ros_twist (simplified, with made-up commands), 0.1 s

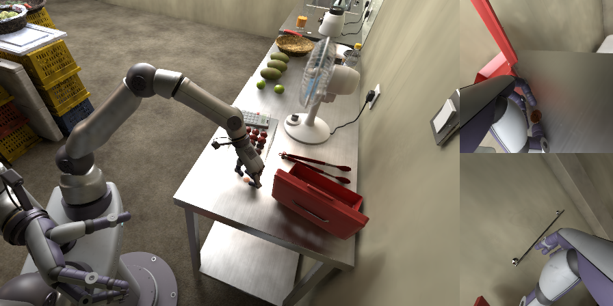R 276 -221 299, 97 7 -23, 8 -100 1, 106, tips 16 -12 136, 28 115 137, 6 116 138, -18 116 134. L 599 122 -6, -1 1 -100, -59 80 1, 13, tips 17 -27 114, 25 -76 114, 5 -36 98, -11 -31 88. Camera 406 -412 729, 15 67 -73, 99 -15 6

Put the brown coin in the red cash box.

right_twist: {linear: {x: 0.000, y: 0.000, z: 0.000}, angular: {x: 0.00, y: 0.00, z: 0.00}}
right_gripper: {position: 0.106}
right_thumb: {thumb_x: 0.000, thumb_y: 0.000, thumb_z: 0.000}
right_index: {index_x: 0.000, index_y: 0.000, index_z: 0.000}
right_middle: {middle_x: 0.000, middle_y: 0.000, middle_z: 0.000}
right_ring: {ring_x: 0.000, ring_y: 0.000, ring_z: 0.000}
left_twist: {linear: {x: 0.000, y: 0.000, z: -0.026}, angular: {x: 0.00, y: 0.00, z: 0.00}}
left_gripper: {position: 0.013}
left_thumb: {thumb_x: 0.000, thumb_y: 0.000, thumb_z: 0.000}
left_index: {index_x: 0.000, index_y: 0.000, index_z: 0.000}
left_middle: {middle_x: 0.000, middle_y: 0.000, middle_z: 0.000}
left_ring: {ring_x: 0.000, ring_y: 0.000, ring_z: 0.000}
